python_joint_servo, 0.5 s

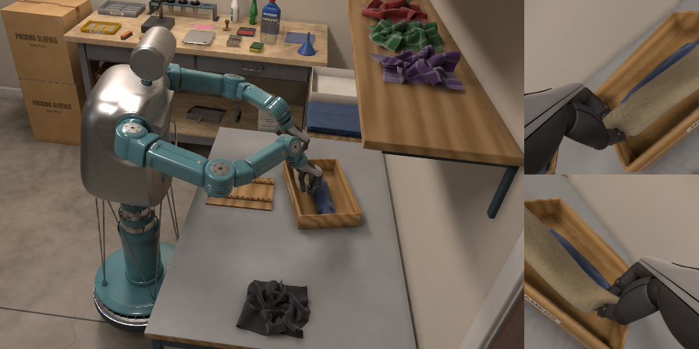R joints 89 26 -78 72 57 -67 41, 669 -139 919, -5 -1 -100, 99 14 -5, 1, tips 15 34 125, 21 50 126, 2 50 126. L joints 87 16 -76 75 45 -80 62, 644 76 921, -5 0 -100, -99 -9 5, 1, tips 15 -34 125, 22 -52 126, 2 -50 125. Torso joints 256. Base. Camera 433 -1470 1960, 4 80 -59, 100 0 6
right.servo_j([1.549, 0.446, -1.356, 1.261, 0.989, -1.173, 0.715])
right.gripper.move(0.001)
right.move_thumb(0.015, 0.034, 0.125)
right.move_index(0.021, 0.050, 0.126)
right.move_middle(0.002, 0.050, 0.126)
left.servo_j([1.519, 0.286, -1.324, 1.312, 0.794, -1.403, 1.086])
left.gripper.move(0.001)
left.move_thumb(0.015, -0.034, 0.125)
left.move_index(0.022, -0.052, 0.126)
left.move_middle(0.002, -0.050, 0.125)
torso.move(0.256)
base.move(0.000, 0.000, 0.000)

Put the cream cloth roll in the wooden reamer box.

right.servo_j([1.536, 0.419, -1.341, 1.113, 1.034, -1.109, 0.572])
right.gripper.move(0.000)
right.move_thumb(0.020, 0.071, 0.108)
right.move_index(0.018, 0.025, 0.113)
right.move_middle(0.005, 0.038, 0.119)
left.servo_j([1.516, 0.180, -1.325, 1.137, 0.784, -1.358, 1.059])
left.gripper.move(0.000)
left.move_thumb(0.020, -0.072, 0.107)
left.move_index(0.018, -0.025, 0.113)
left.move_middle(0.005, -0.039, 0.119)
